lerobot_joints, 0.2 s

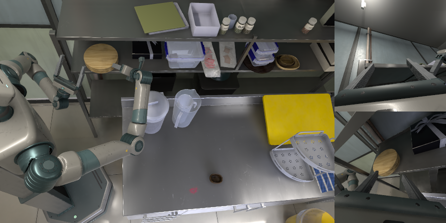R joints 54 2 -41 86 -103 80 13, 617 196 428, -8 82 -57, 69 -36 -62, 87. L joints 20 52 -81 136 66 102 69, 389 292 515, 59 24 77, 51 -85 -13, 118. Torso joints 922. Camera 249 -605 1523, 35 34 -87, 82 -56 11
{"right_j1.pos": 54.4, "right_j2.pos": 1.9, "right_j3.pos": -40.6, "right_j4.pos": 85.9, "right_j5.pos": -103.3, "right_j6.pos": 80.1, "right_j7.pos": 13.3, "right_grip.pos": 68, "left_j1.pos": 19.9, "left_j2.pos": 52.0, "left_j3.pos": -81.4, "left_j4.pos": 135.9, "left_j5.pos": 65.6, "left_j6.pos": 101.9, "left_j7.pos": 69.2, "left_grip.pos": 92, "t1.pos": 922.2}

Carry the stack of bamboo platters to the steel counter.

{"right_j1.pos": 52.7, "right_j2.pos": -2.0, "right_j3.pos": -42.2, "right_j4.pos": 82.7, "right_j5.pos": -109.1, "right_j6.pos": 73.6, "right_j7.pos": 12.8, "right_grip.pos": 68, "left_j1.pos": 12.2, "left_j2.pos": 40.0, "left_j3.pos": -65.2, "left_j4.pos": 137.1, "left_j5.pos": 84.1, "left_j6.pos": 103.7, "left_j7.pos": 70.3, "left_grip.pos": 92, "t1.pos": 922.4}
